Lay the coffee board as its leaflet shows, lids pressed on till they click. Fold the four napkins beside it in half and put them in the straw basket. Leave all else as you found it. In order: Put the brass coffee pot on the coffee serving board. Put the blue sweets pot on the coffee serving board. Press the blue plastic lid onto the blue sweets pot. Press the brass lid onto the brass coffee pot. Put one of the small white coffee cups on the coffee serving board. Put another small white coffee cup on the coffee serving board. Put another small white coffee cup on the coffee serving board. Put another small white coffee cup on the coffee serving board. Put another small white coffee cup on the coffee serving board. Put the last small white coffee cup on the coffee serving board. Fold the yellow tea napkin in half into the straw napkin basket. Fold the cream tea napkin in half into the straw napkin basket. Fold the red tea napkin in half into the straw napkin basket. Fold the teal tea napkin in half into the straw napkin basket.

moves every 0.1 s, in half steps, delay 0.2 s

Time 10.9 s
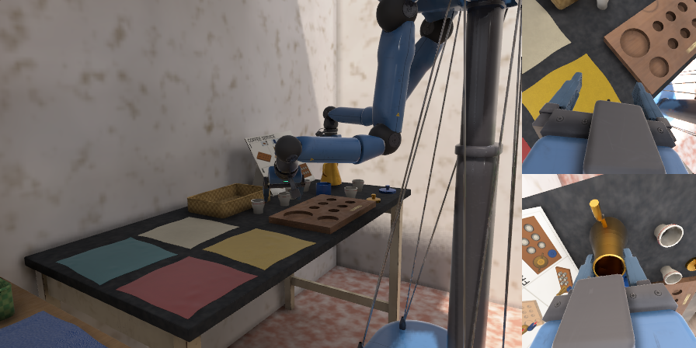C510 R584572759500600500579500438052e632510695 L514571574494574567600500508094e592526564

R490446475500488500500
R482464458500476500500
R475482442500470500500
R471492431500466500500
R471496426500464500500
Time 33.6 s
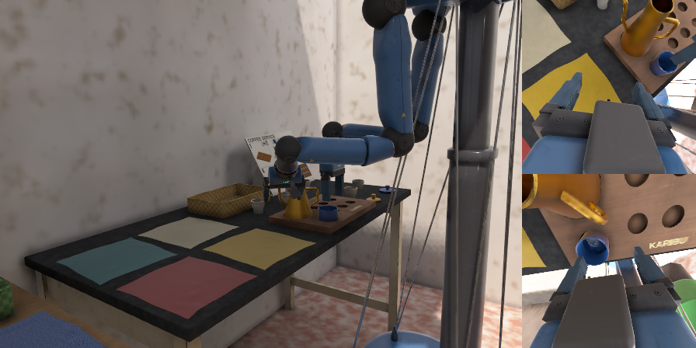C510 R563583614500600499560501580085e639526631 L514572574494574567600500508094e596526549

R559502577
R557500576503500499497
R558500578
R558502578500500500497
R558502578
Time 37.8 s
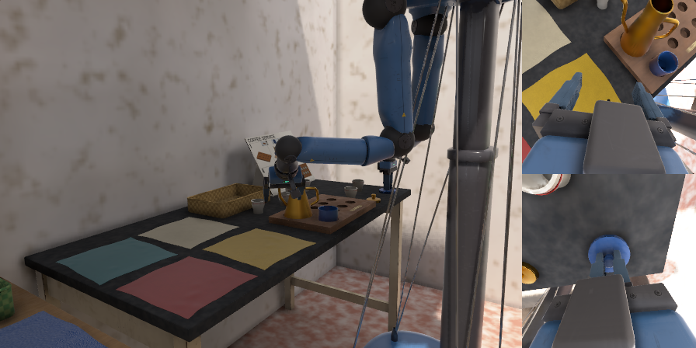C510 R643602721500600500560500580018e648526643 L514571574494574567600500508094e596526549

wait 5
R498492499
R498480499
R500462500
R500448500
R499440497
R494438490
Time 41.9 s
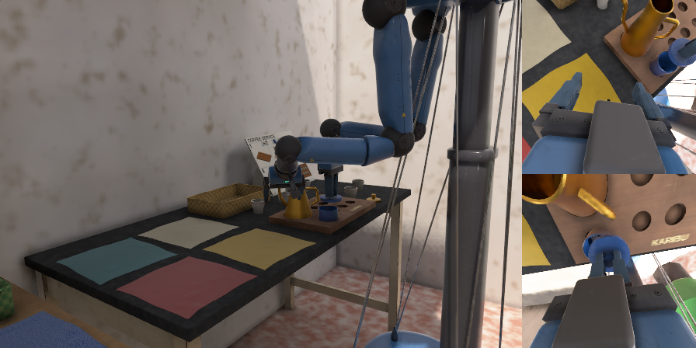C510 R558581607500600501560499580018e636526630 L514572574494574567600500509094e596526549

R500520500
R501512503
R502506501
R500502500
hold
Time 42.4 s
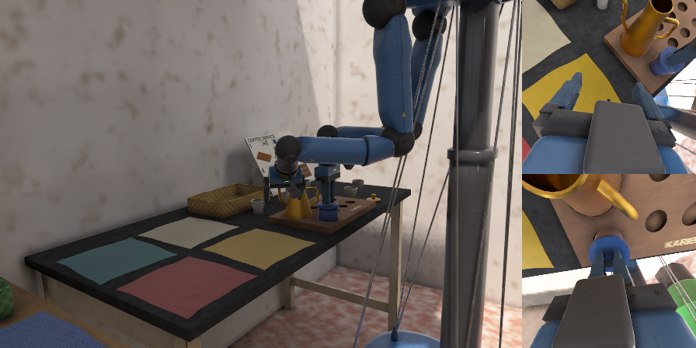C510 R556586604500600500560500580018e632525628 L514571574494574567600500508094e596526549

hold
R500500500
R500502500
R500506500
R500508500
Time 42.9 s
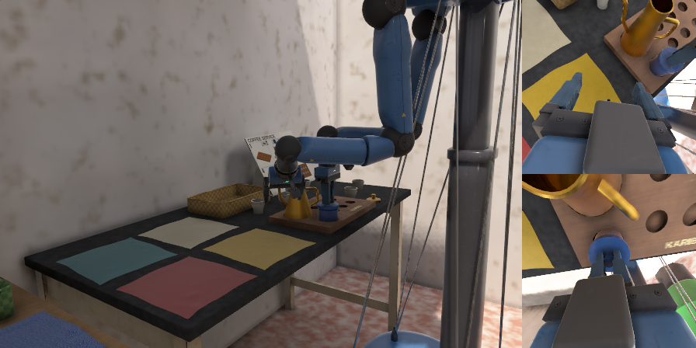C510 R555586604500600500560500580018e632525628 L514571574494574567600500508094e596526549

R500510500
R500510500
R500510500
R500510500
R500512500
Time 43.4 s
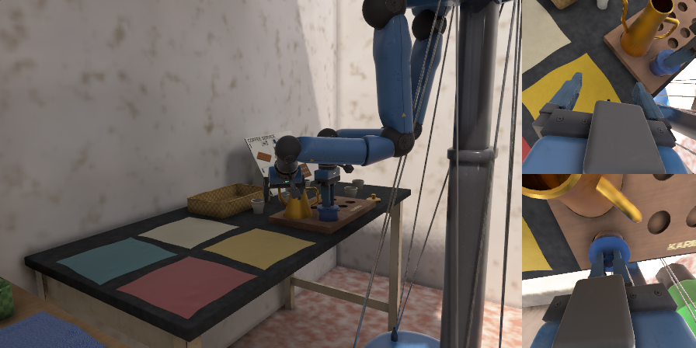C510 R555589604500600500560500580018e632525628 L514571574494574567600500508094e596526549

R502516501
R502518501
hold
hold
R500518500
R500520500
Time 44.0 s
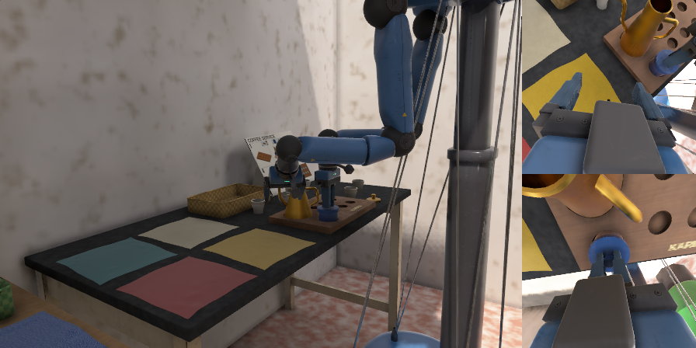C510 R555589604499600500560500580018e632525628 L514571574494574567600500508094e596526549

R500522500
R500526500
R500530500
R500530500
R500534500
R500536500
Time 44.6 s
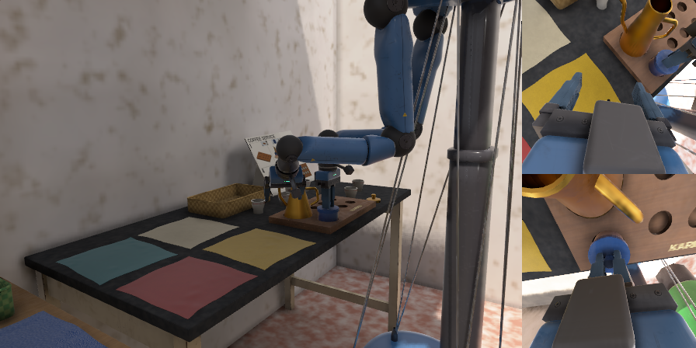C510 R555589604499600500560500580018e631525628 L515571574494574567600500508094e596526549

R500538500
hold
hold
R494502499
hold
hold
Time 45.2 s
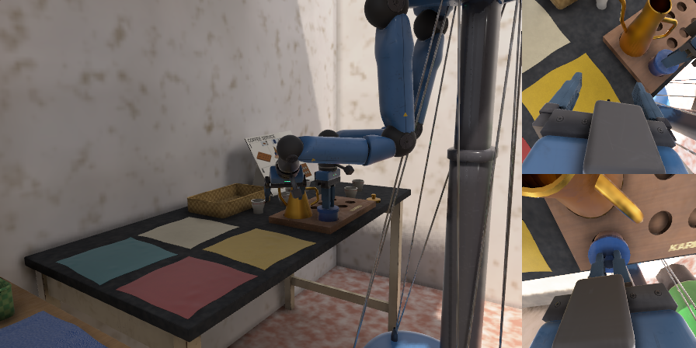C510 R555589604499600500560500580018e631525628 L515571574494574567600500508094e596526549

hold
hold
hold
hold
hold
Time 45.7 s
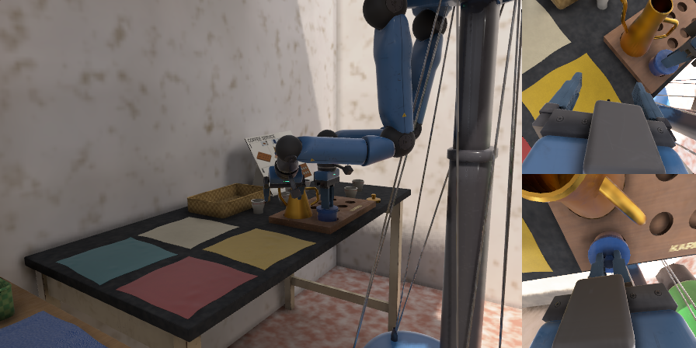C510 R555589604499600500560500580018e631525628 L514571574494574567600500508094e596526549

hold
L500502500
hold
hold
R502500501
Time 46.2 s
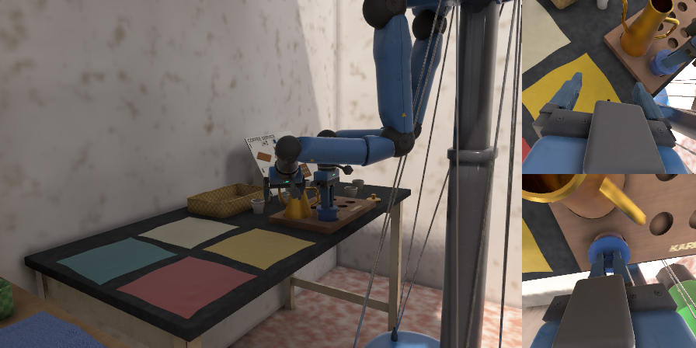C510 R555589604500600500560500580018e631525628 L514572574494574567600500508094e596526549

R502498501
R504494502
R502490501
R502490501
R500492500
R500494500
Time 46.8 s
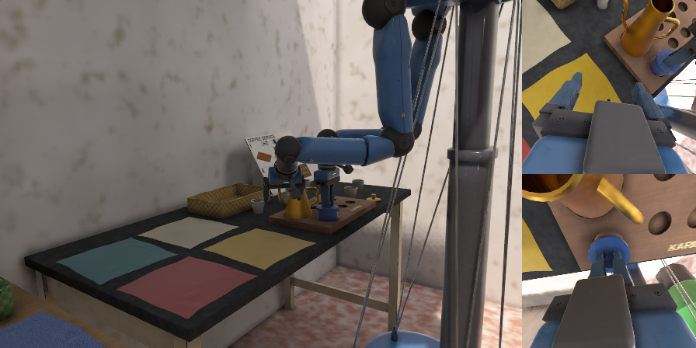C510 R555589604500600500560500580018e631525628 L514572574494574567600500508094e596526549

hold
R500498500
hold
hold
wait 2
R500498500
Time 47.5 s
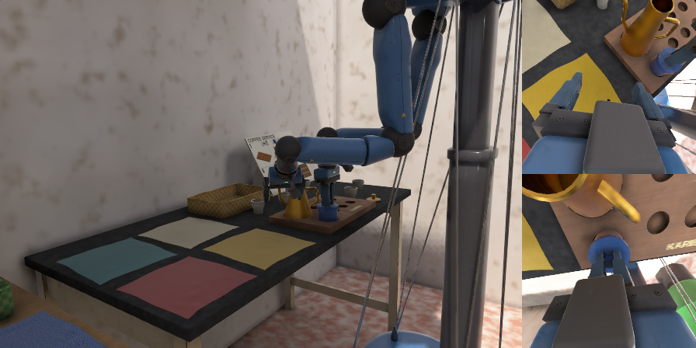C510 R555587604500600500560500580018e632525628 L514572574494574567600500508094e596526549

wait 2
R503500499
R503504499
R500508500
R500510500
R501508498
R501504498
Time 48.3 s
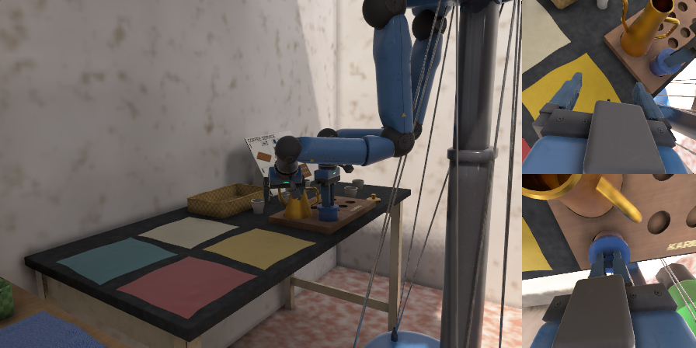C510 R555589604500600500560500580018e632525628 L514572574494574567600500508094e596526549

hold
hold
R500500500500500500532
hold
hold
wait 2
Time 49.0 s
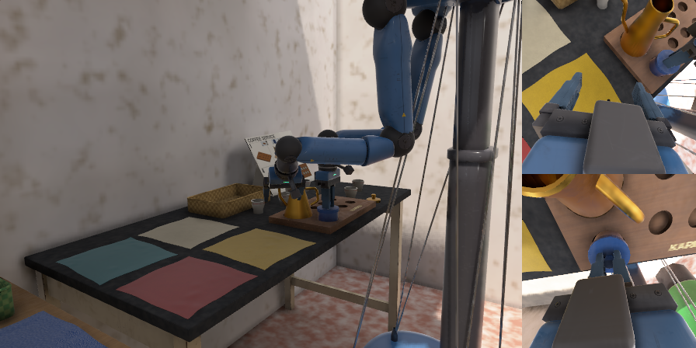C510 R555589604500600500560500580018e632525628 L514572574494574567600500508094e596526549

hold
hold
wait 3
R500492500
R500480500
R502462501
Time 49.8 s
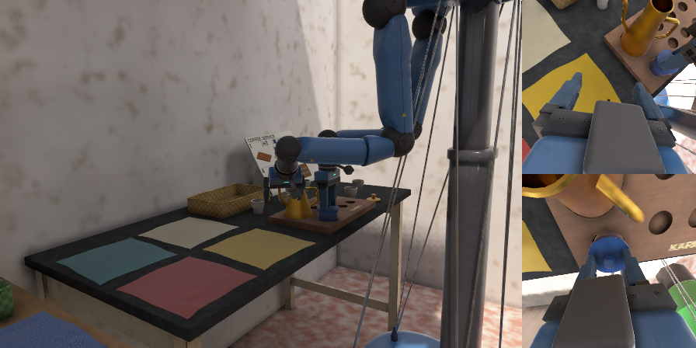C510 R555589604500600500560500580050e632525628 L514572574494574567600500508094e596526549

R505450504
R517452521
R530462539
R544480556
R556498569
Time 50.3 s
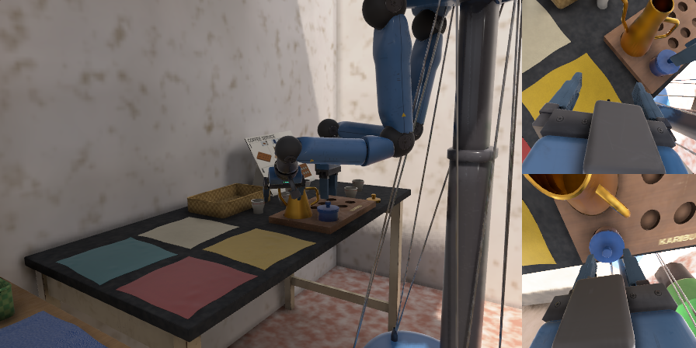C510 R557579606500600500560500580050e634525629 L514572574494574567600500508094e596526549

R560506575
R558506574
R559506572
R559506572
R558508574
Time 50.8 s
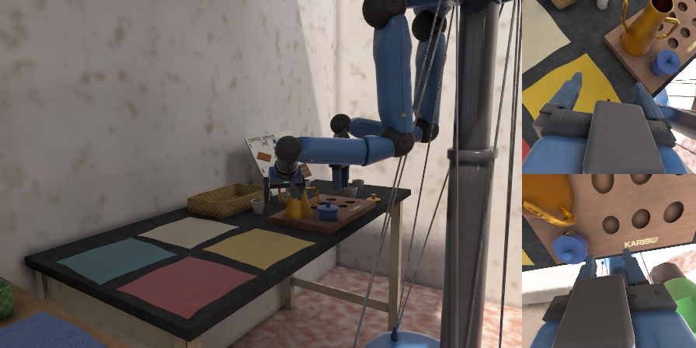C510 R572577625500600500560500580050e651527634 L514572574494574567600500508094e596526549

R558508574
R558508574
R558512574
R558516574
R556518573
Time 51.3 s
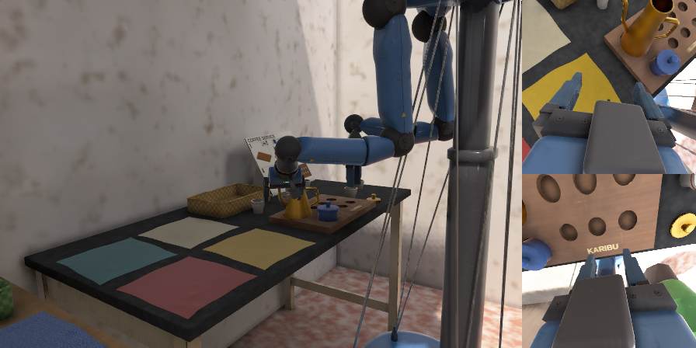C510 R588579645500600500560500580050e667525630 L514572574494574567600500508094e596526549

R554520572
R554522572
R556524573
R554526572
R547532564
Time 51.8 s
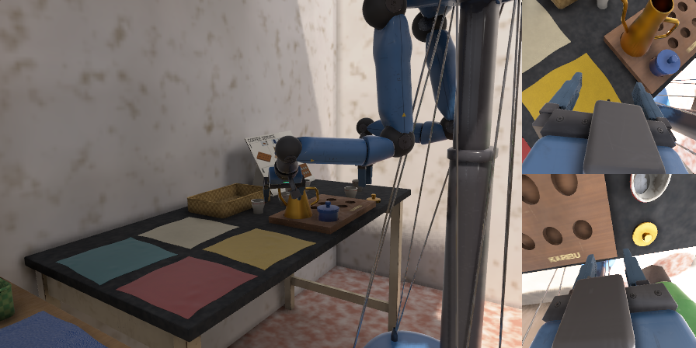C510 R604584665500600500560500580050e669523619 L514572574494574567600500508094e596526549

R540538552
R524540533
R508540515
R502540505500500500500
R502538501
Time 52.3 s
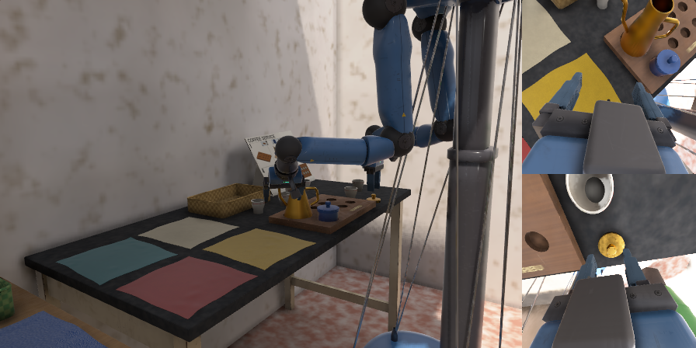C510 R616594680500600500560500580050e662524615 L514572574494574567600500508094e596526549

R500528500
R500516500
R500506500
hold
hold
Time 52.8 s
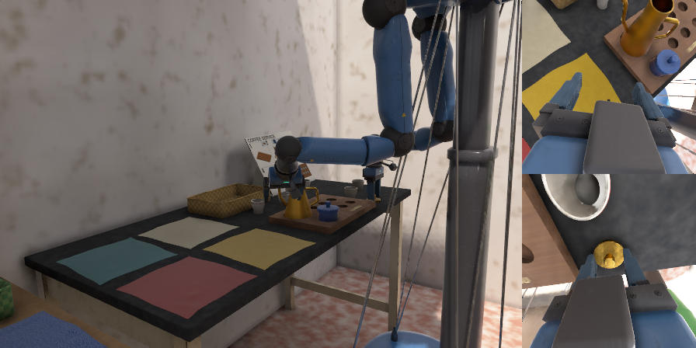C510 R616602680500600500560500580050e661524617 L514572574494574567600500508094e596526549

R500500500500500500460
R500500500500500500460
R499500502500500500460
R500500500500500500460
R500500500500500500469
hold
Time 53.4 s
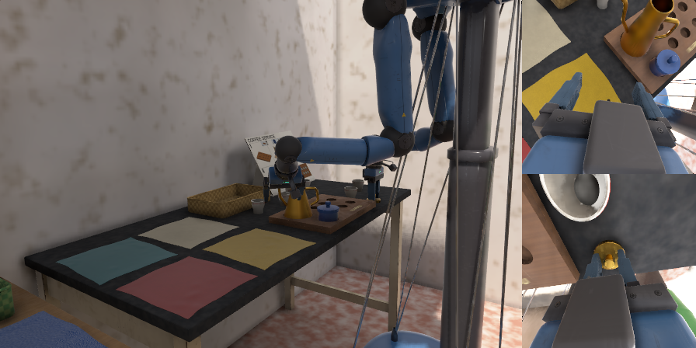C510 R616603681500600500560500580024e661525617 L514572574494574567600500508094e596526549

hold
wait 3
R500490500
R500478500
R500462500
R500448500
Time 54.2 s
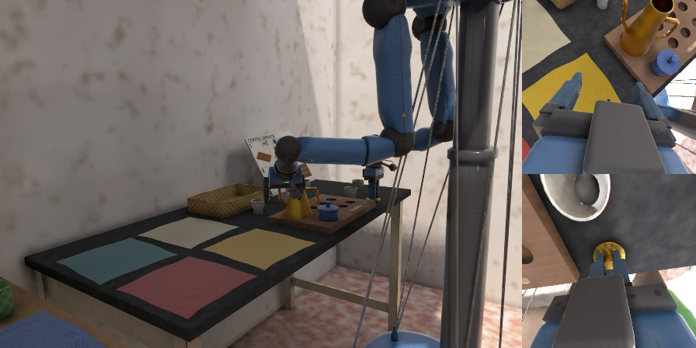C510 R616602681500600500560500580018e661524617 L514572574494574567600500508094e596526549

R497440496
R492438494
R474442485
R455446474
R437454464
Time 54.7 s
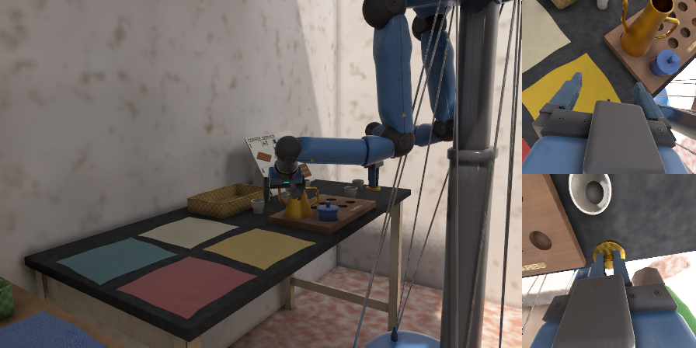C510 R615588680500600500560500580018e662524615 L514572574494574567600500508094e596526549

R427464457
R423468457
R421468456
R421466456
R421466456
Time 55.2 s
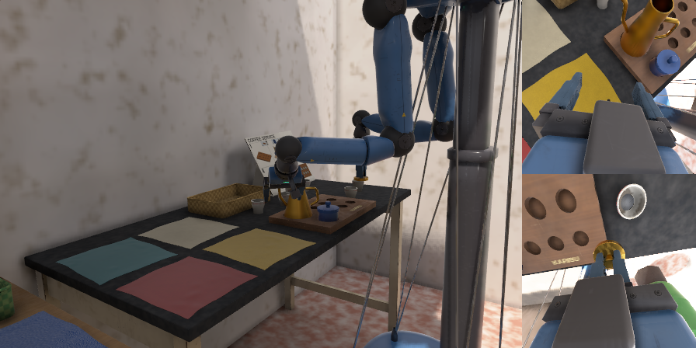C510 R598576670500600501560499580018e663525624 L514572574494574567600500508094e596526549

R422468454
R422468454
R422468454500500500500
R423470452
R425476449
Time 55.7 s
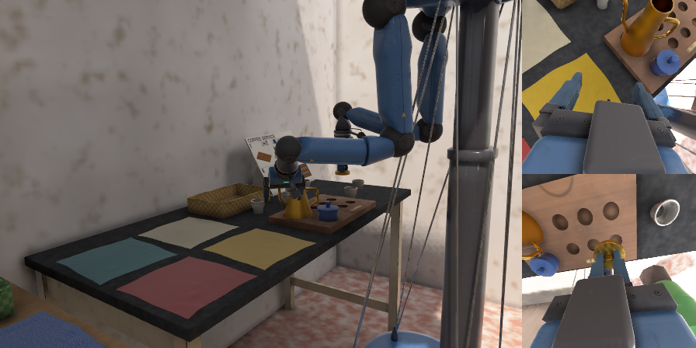C510 R577567658500600501560500580018e650527633 L514572574494574567600500508094e596526549

R425480444
R427486439
R430488438
R431490436
R431492436
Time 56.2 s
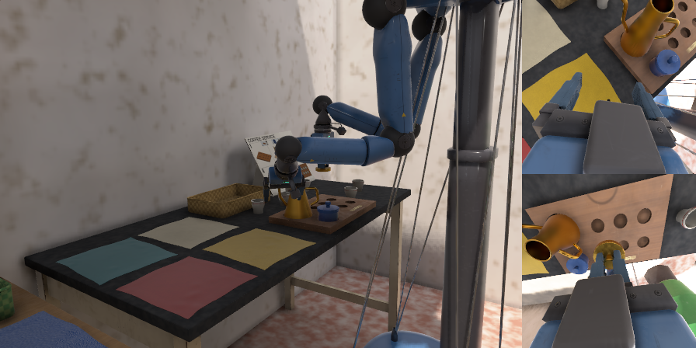C510 R555560643500600501560499580018e631525635 L514572574494574567600500509094e596526549

R431492436
R434494438
R445500448
R460508463
R478516481
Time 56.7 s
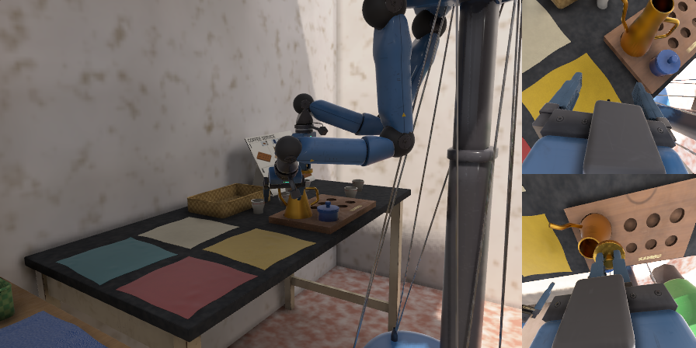C510 R536559625500600501560499580018e613519631 L514572574494574567600500509094e596526549

R494520493
R500516500
R501510503
hold
R500500500
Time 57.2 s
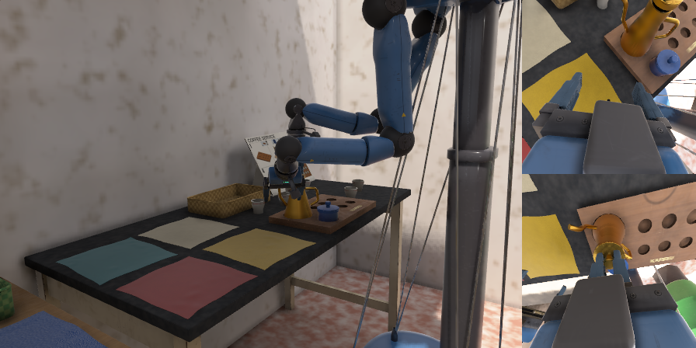C510 R530563620500600500560500580018e609517629 L514572574494574567600500508094e596526549

hold
hold
R503500499
R503502499
R502506501
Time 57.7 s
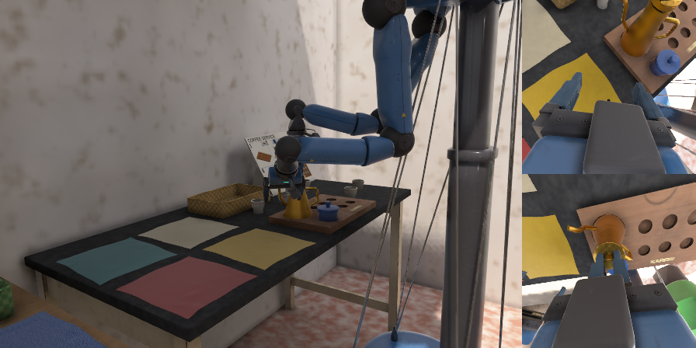C510 R530563620500600500560500580018e609517629 L514572574494574567600500508094e596526549

R500508500
R501510498
R501510498
R500510500
R500508500
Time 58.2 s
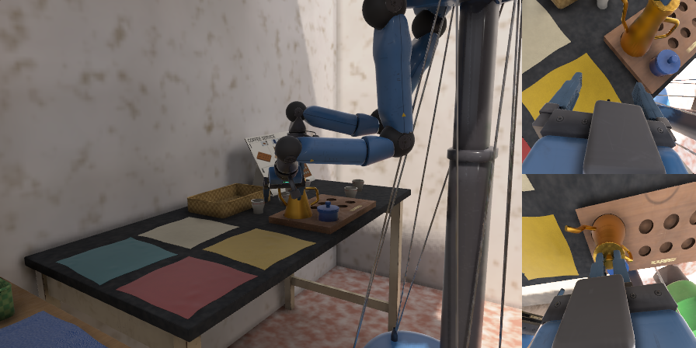C510 R531565620500600500560500580018e609517629 L514572574494574567600500508094e596526549

R502508501
R502514501
R502518501
R500520500
R500524500
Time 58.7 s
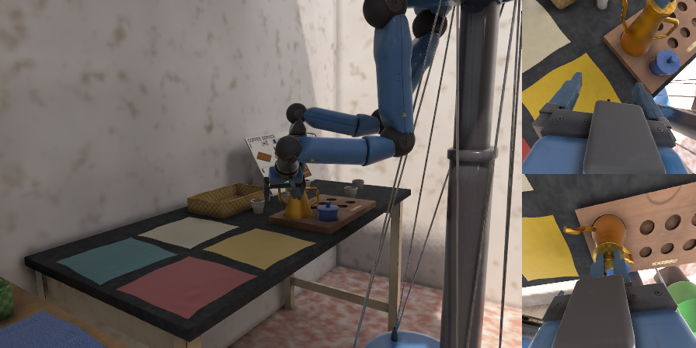C510 R531567620499600500560500580018e609517629 L514572574494574567600500508094e596526549

R500530500
R502532501
R502536501
R502538501
hold
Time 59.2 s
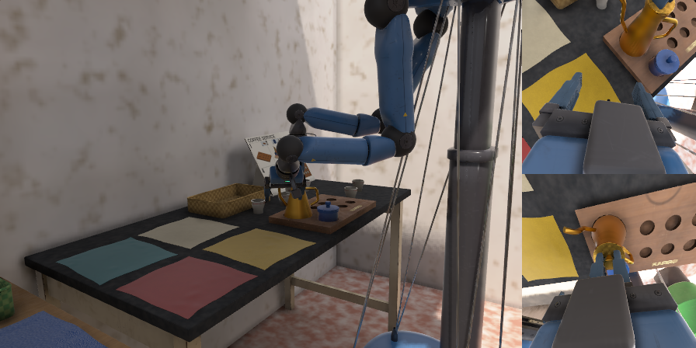C510 R530567620499600500560500580018e609517629 L515571574494574567600500508094e596526549

R502540501
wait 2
R502536501
R500534500
R500528500
R501520498
R501512498
R501504498
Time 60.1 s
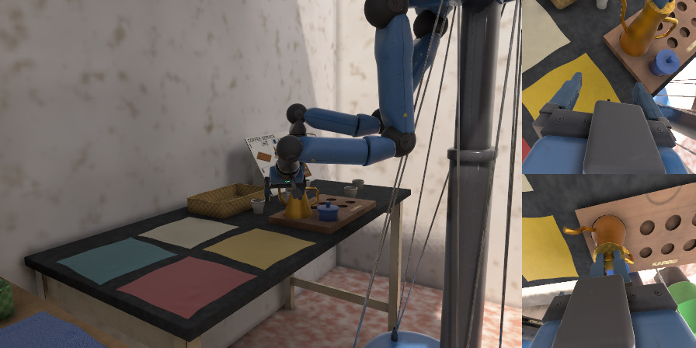C510 R530567620499600500560500580018e609517629 L515571574494574567600500508094e596526549

R500498500
R500490500
R503488499
R501488498
hold
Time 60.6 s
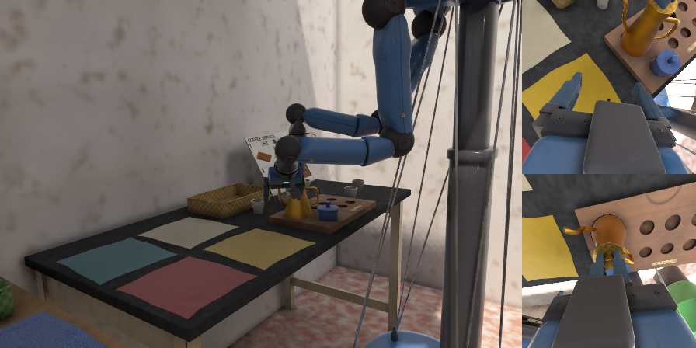C510 R530567620500600500560500580018e609518629 L514572574494574567600500509094e596526549

hold
R500496500
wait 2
R500498500
R500502500
R502504501
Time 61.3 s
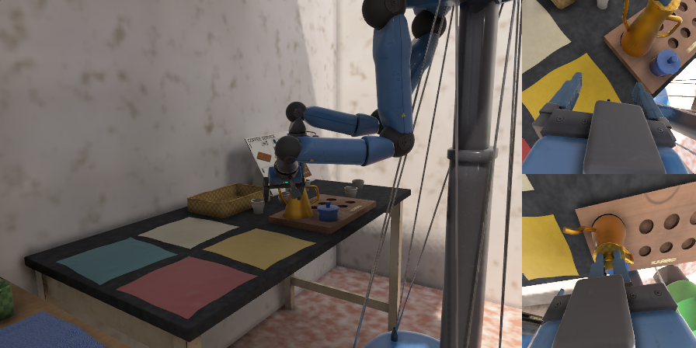C510 R531565620500600500560500580018e609517629 L514572574494574567600500508094e596526549

R502506501
R500504500
R500502500
R500498500
hold
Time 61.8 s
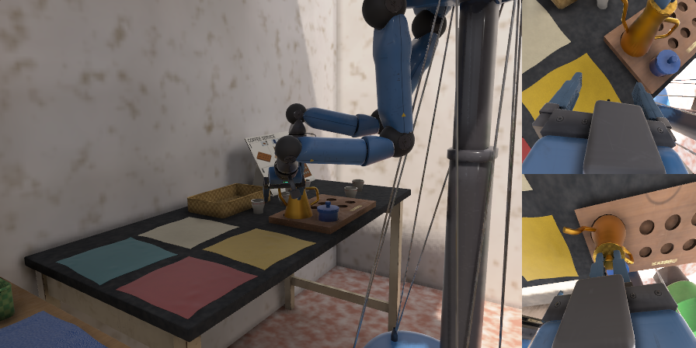C510 R530567620500600500560500580018e609518629 L514572574494574567600500508094e596526549

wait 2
R501502498500500500540
R501502498500500500540
R500502500500500500540
R500500500500500500540
R500500500500500500529
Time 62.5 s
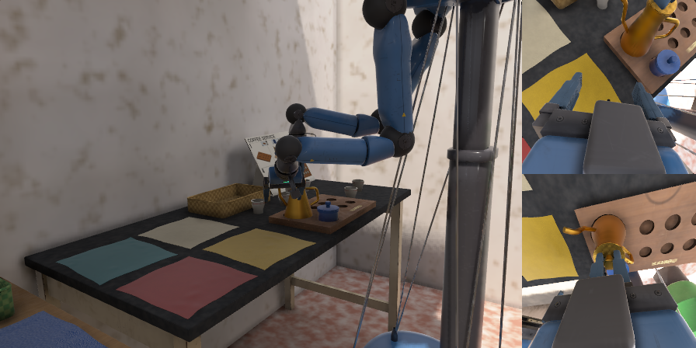C510 R531567620500600500560500580018e609517629 L514572574494574567600500508094e596526549

hold
hold
hold
hold
hold
R500492500
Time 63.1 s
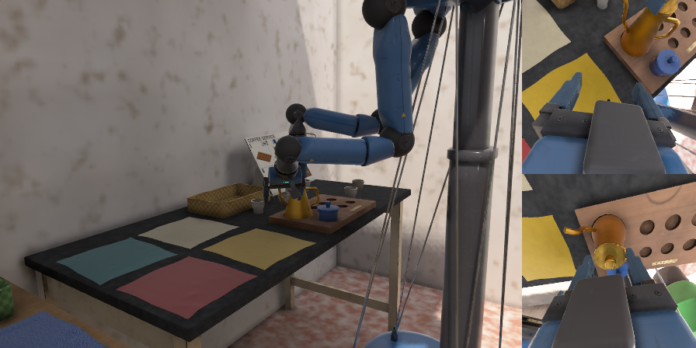C510 R531567620500600500560500580060e609518629 L514572574494574567600500508094e596526549

R500480500500500500503
R496462505
R487454514501496503506
R465470532503484508500
R445492551504474511503
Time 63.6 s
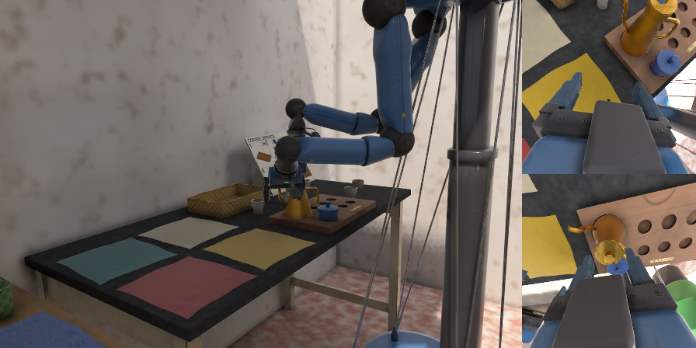C510 R530561621499600500560500580061e609517629 L514572574494574567600500508094e596526549

R433504561503468512500
R431512562504468515504
R432524559506468516500
R437534554507468514500
R439544549504468515500
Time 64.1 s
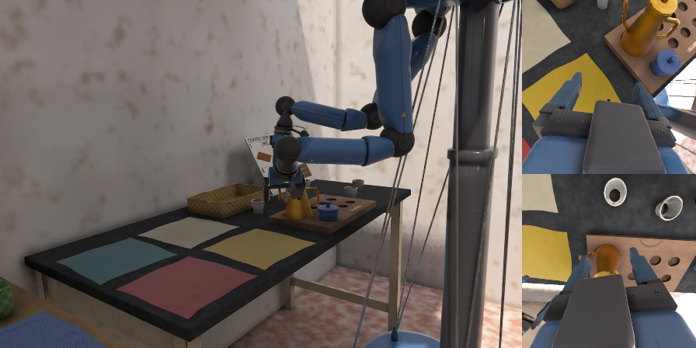C510 R514561635488599502537503593073e601513633 L514572574494574567600500509094e596526549

R441552545504468515505
R443554542504470515500
R446552539504472515500
R462540529504480511500
R477524516501486507500
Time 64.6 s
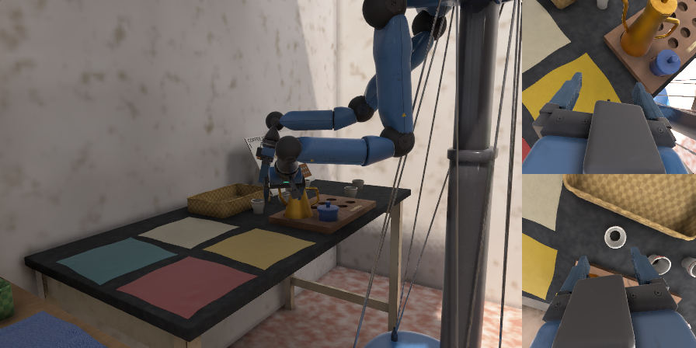C510 R497574648475597501507501600078e592506639 L514572574494574567600500509094e596526549

R488510507
hold
R501500498502500501500
R503500499
hold
